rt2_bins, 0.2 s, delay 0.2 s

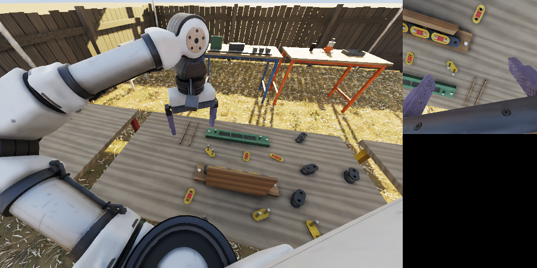R 547 -95 346, 0 0 -100, 0 100 0, 110. Base. Camera 247 -25 618, 67 -22 -71, -31 -95 0

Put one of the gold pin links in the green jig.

0 110 96 108 127 128 128 86 128 128 128
